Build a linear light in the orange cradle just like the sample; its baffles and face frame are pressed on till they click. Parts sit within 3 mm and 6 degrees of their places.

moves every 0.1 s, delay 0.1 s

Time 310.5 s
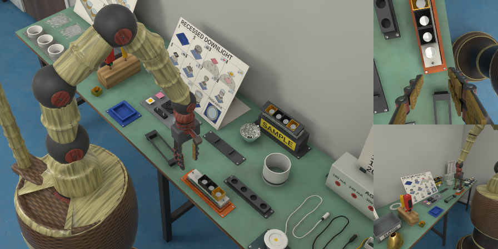C549 R495849519505600492419500442051e450688498

R454499545494475494500
R453499545495475493500
R453499545496475493500
R454500545496475493500
R454500545496476493500
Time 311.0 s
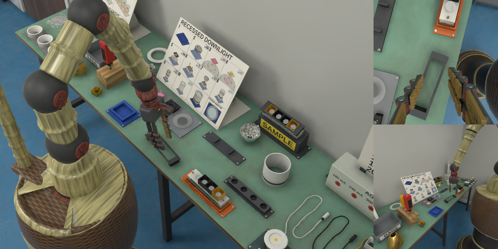C549 R471849543523596487452500412051e432689510

R454500546497476492500
R455499547499475492500
R455500546500475492500
R455499546500475492500
R454499546500475492500
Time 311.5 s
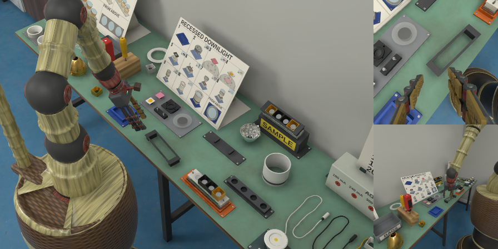C549 R447849568543590497493499400051e414694519

R454500546501475492500
R455500546502475492500
R455499547503475492500
R454499547504475492500
R454499547505475492500
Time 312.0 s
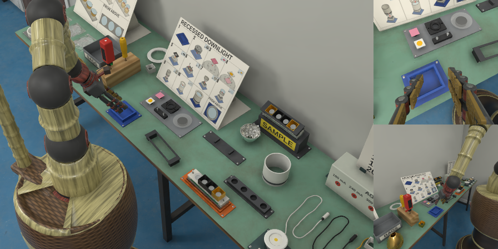C549 R423849593553582520536499407051e398701527

R454499547506475493500
R455500546506475494500
R456502545506476494500
R462508538506479495500
R470515530505483496500
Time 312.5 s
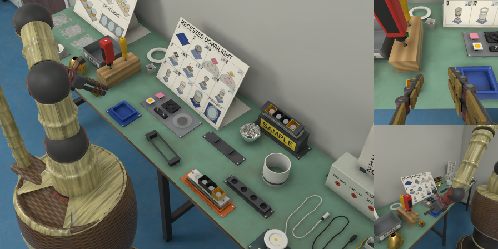C549 R398850619548571551574499432051e385712532

R481518519504488498500
R490514510503493499500
R497507504
R501503500
Re503505498
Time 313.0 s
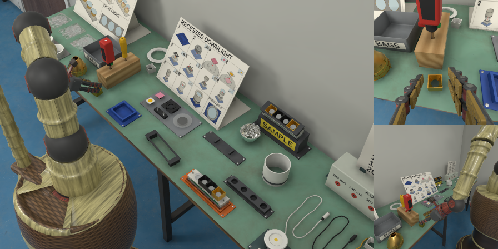C549 R392857625544568559581500441051e382719535

R501499498
hold
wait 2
R501498499
R502498498
R502497498
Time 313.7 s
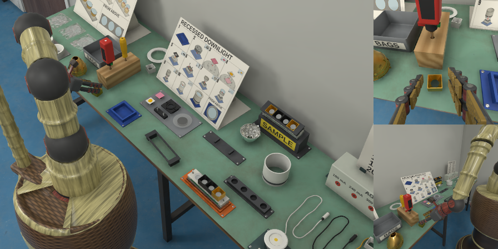C549 R392857625543568559581500441051e383720534

hold
R501498499
hold
hold
R501498503
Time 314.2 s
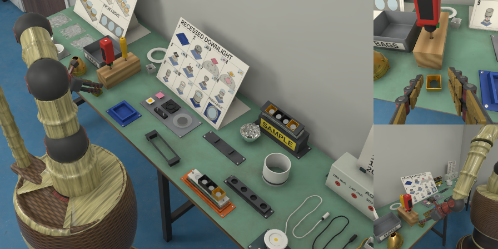C549 R393857624543568559581500441051e383720534

R502499507500501501500
R503504508500502501500
R502510506
R501515502
R500517500
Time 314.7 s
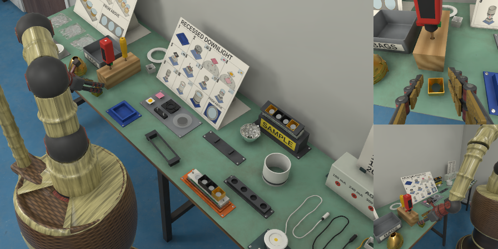C549 R394860628544568558580500440051e383722537

R500514497500500500500
R500509498
hold
hold
R500498499
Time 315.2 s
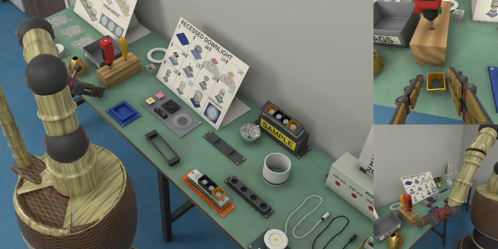C549 R394866628544568558580500439051e382727540

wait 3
R500498498500500500475
hold
hold
R501498499
hold
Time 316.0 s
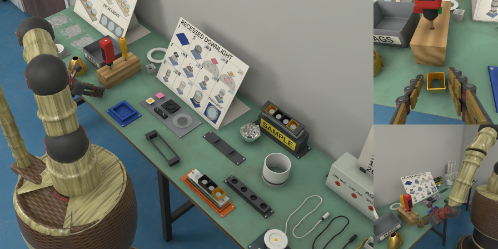C549 R393866628544569558580500439044e382727540

hold
hold
hold
hold
hold
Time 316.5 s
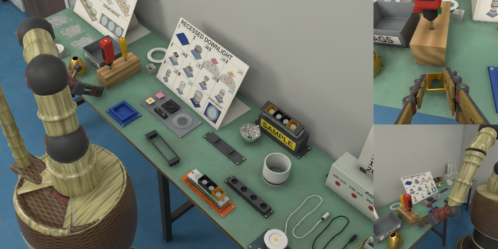C549 R394866628544569558580500439034e382727540

hold
hold
R500494498
R501488498
R506476493500503500500
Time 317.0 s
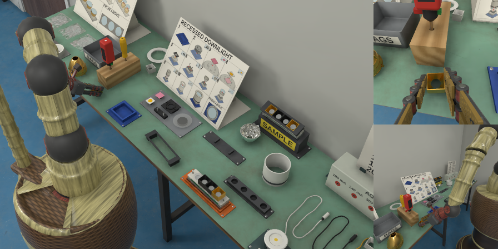C549 R394864628544568558580500440034e382726539

R513463486500506500500
R522455476500510500500
R532456466500514499500
R540466459500518499500e512476481
R545480454500521499500e512486484
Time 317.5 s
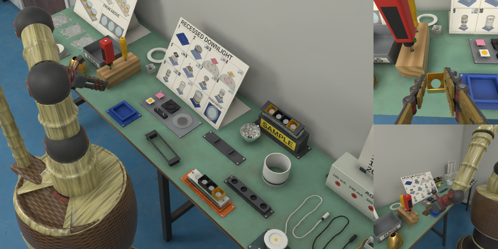C549 R404847617552569551570501428034e386712530

R547491451500522499500e512492489
R548497450499522499500
R548498450499522499500
R548499449500522499500
R547498448500522499500
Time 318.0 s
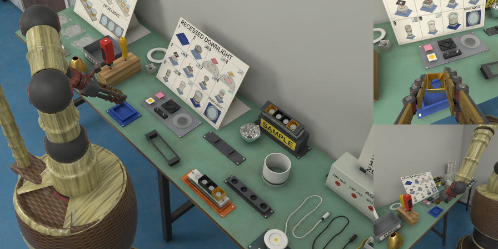C549 R427844593567569528539500408034e394706523

R547498448500522499500
R547498449499522499500
R547499449499522499500
R546499449500522499500
R546498449500522499500
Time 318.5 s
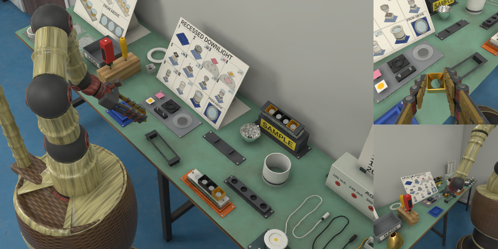C549 R454844565573569499499500400034e405702519

R546498449500521499500
R546499449499521499500
R546499449499522499500
R545498449500522499500e528502495
R545498449500521499500e529503493
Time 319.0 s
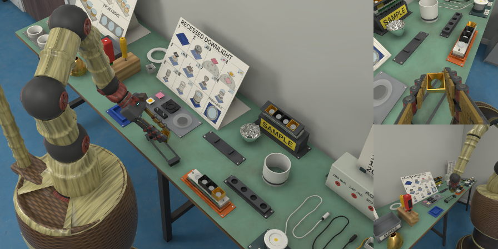C549 R477844540567569472462500408034e419701516

R545498449500521499500e530504494
R544498451499521499500e532504496
R543499453499520499500e532506496
R537502458499518499500
R530506466500514499500
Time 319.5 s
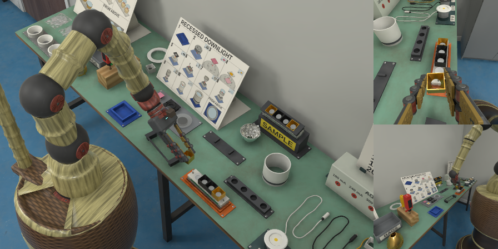C549 R499844516553569451432500426034e435703512

R520510476500509499500
R511510486499505499500
R504508493499503499500
R501503497
hold
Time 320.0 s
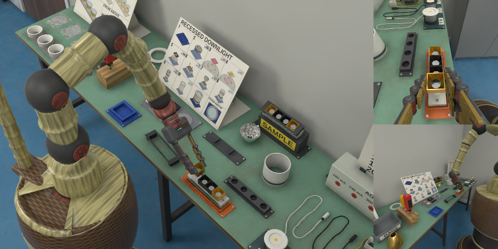C549 R505849509549568445425500434034e441707513

hold
hold
R500500499
R500502499500499500500
R499504499
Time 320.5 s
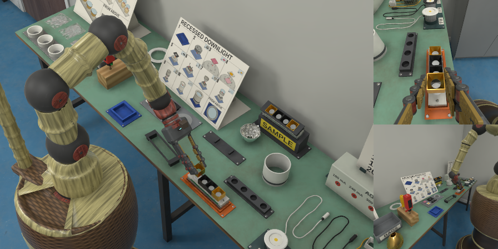C549 R505849509549568445425500433034e441708513

R499504499
R499504499
R500505499
R500505498
R500505498
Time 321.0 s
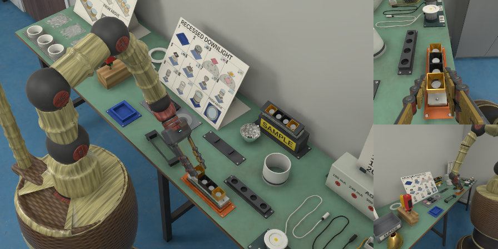C549 R505852509549568445426500433034e442710515

R500504499
R500504499
R500504499
R500505499
R499505499
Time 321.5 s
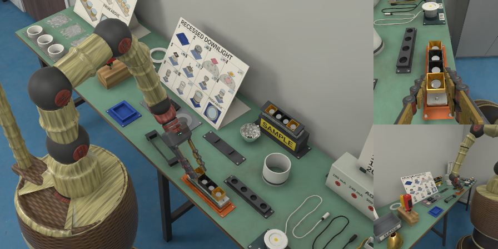C549 R505855509549568445426500433034e444712516

R500505499
R500505499
R500499499
hold
hold
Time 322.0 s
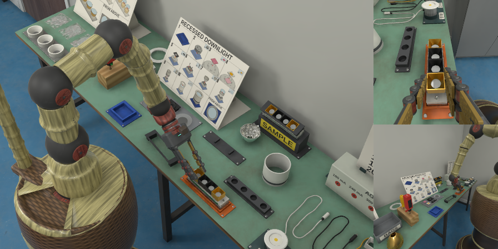C549 R505856509549567445426500433034e444713517

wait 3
R500503500
R500506500
R500509499
R500511499
hold
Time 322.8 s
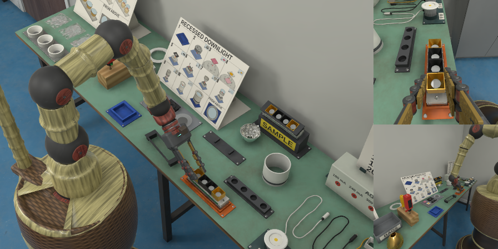C549 R505857509550567445426500433034e445714518

hold
R501505499
R501500499
hold
R500499499
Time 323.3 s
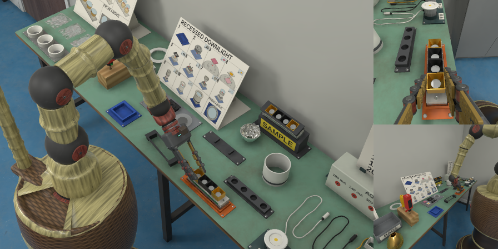C549 R505856509550567444426499433034e445714518

hold
hold
R500500500502500501530
hold
hold
R501500500501500501500
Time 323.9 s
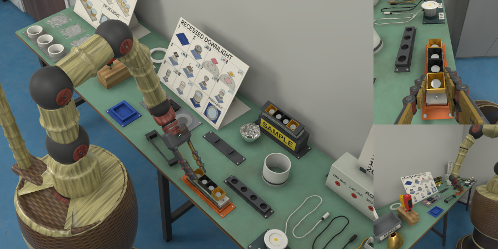C549 R505857509550567445426500433035e444714517

R501499499
hold
hold
hold
hold
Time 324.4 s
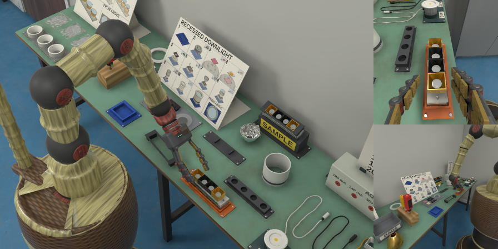C549 R505857509549568445426500433064e445713517

hold
R500495499
R499489499
R498481501
R495474505
R489475513500501500500
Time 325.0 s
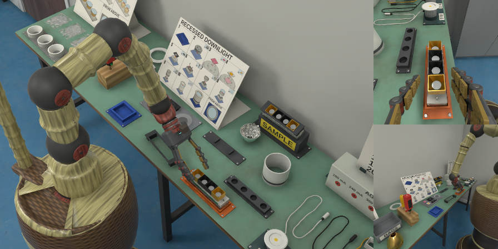C549 R505853509549568445426500433064e443710515

R480484521500502500500
R472494531501503501500
R466498540501504501500
R461499545501504501500
R458499547501504501500
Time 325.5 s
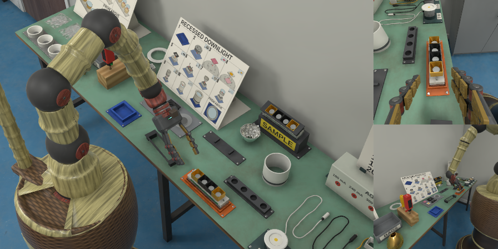C549 R494846522547569445424500435064e436706520

R458503546502504502500
R460508545502504502500
R465515539501504501500
R472521531501503501500
R481522520
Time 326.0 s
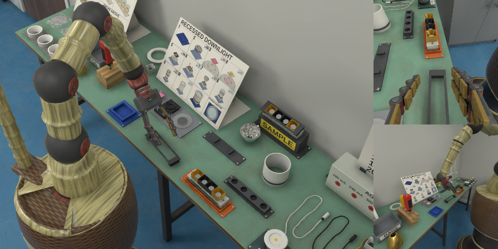C549 R473849546543570443420500440064e427711535

R490517510501501501500
R496509504
R499503500
hold
hold
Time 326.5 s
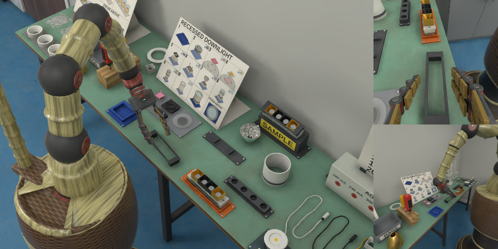C549 R468856553541571442419500442064e425717541

hold
R503500496
R506501493
R506506492501501500500
R505511493
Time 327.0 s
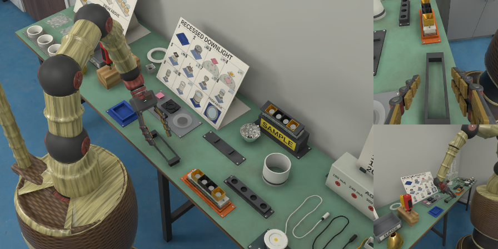C549 R469857551541571443419500442064e426717541

R503516495
R501518498
R500515499
R500509499
R500503499
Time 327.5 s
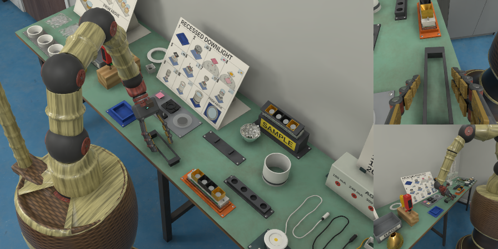C549 R470866550540571443418500443064e428722544

hold
hold
hold
R500498499500500501477
hold
hold
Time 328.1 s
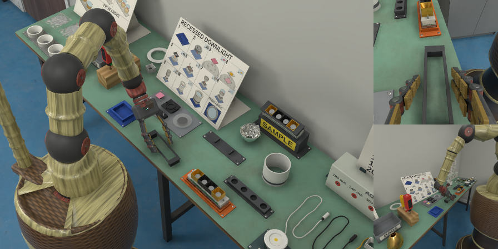C549 R470866550540571443418500443064e428723544

hold
hold
hold
hold
hold
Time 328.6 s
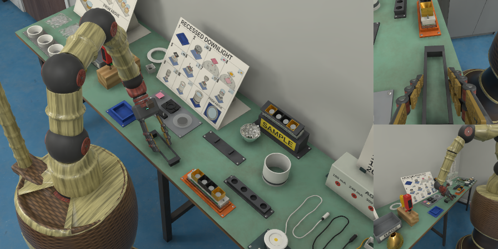C549 R470866550540572443418500443049e429723544

hold
hold
Re498503497
R501493498
R503485496
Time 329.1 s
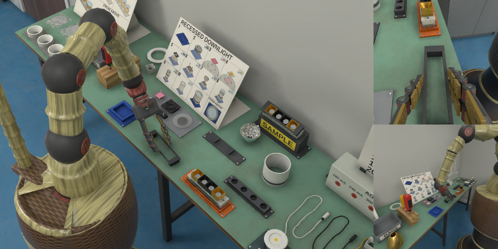C549 R470866550540572443418500443049e428723544

R508471490500499500500
R514461482
R522458472500498500500
R530462464
R536473458499498499500
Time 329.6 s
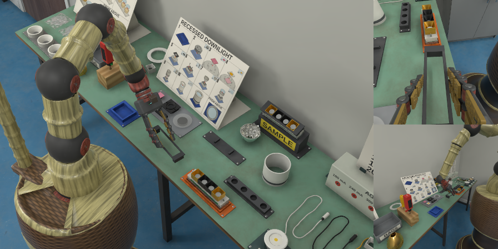C549 R476852544541572444419500441048e429711533

R540485455499497499500
R541494453499496499500
R541498452499497499500
R541499452499497499500
R540499453500497499500
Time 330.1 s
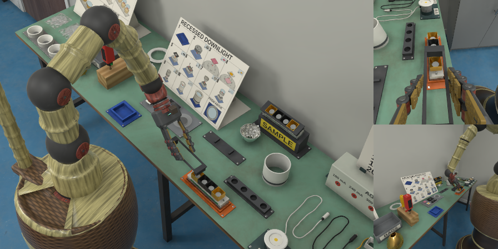C549 R498845518544572446422500437048e439703514

R535499458500497499500
R529500465500497500500
R521503475
R514506484499499499500
R506509493499499499500
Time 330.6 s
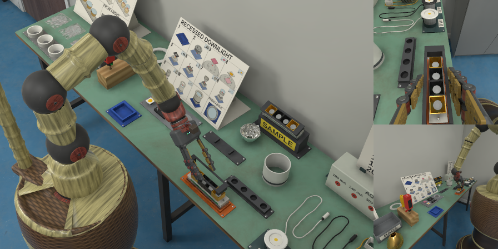C549 R513845501545572448425500434048e444703506

R502508498
R499505499
hold
hold
hold
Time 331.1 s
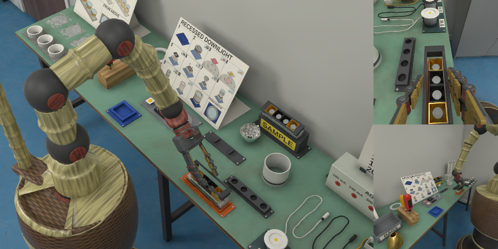C549 R514849499546571448426500433048e447705506

hold
hold
R499499500
Re496503497
hold
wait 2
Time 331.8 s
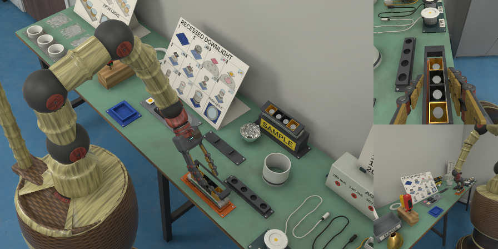C549 R514849499546572448425500433048e446706506

hold
R498500499
R497501499
R498502499
R499503500
R499505500
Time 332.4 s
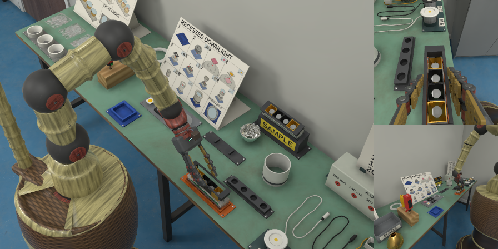C549 R514850499546571448426500433048e446706506

R499505500
R499504499
R499504499501500500500
R499505499
R501504500
